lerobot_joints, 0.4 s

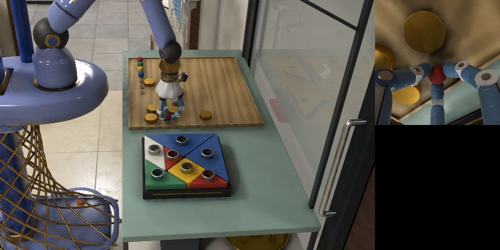R joints -13 39 -29 121 37 30 28, 441 -79 870, 0 0 -100, 31 -95 0, 18, tips 0 -18 146, 15 8 145, -15 9 146. Torso joints 585. Base. Camera 311 -1436 1796, 12 81 -58, 99 -11 5
{"j1.pos": -12.6, "j2.pos": 38.5, "j3.pos": -28.7, "j4.pos": 120.6, "j5.pos": 36.6, "j6.pos": 29.7, "j7.pos": 28.2, "grip.pos": 13, "thumb_x.pos": 0.0, "thumb_y.pos": -17.6, "thumb_z.pos": 145.6, "index_x.pos": 14.7, "index_y.pos": 8.4, "index_z.pos": 145.5, "middle_x.pos": -14.8, "middle_y.pos": 8.6, "middle_z.pos": 145.7, "t1.pos": 584.6, "forward.pos": 0.0, "left.pos": 0.0, "turn_left.pos": 0.0}

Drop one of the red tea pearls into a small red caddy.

{"j1.pos": -10.6, "j2.pos": 35.6, "j3.pos": -33.3, "j4.pos": 116.5, "j5.pos": 31.6, "j6.pos": 37.0, "j7.pos": 28.0, "grip.pos": 3, "thumb_x.pos": 0.0, "thumb_y.pos": -1.1, "thumb_z.pos": 137.6, "index_x.pos": -5.7, "index_y.pos": -3.0, "index_z.pos": 133.1, "middle_x.pos": 5.7, "middle_y.pos": -3.4, "middle_z.pos": 133.3, "t1.pos": 584.6, "forward.pos": 0.0, "left.pos": 0.0, "turn_left.pos": 0.0}
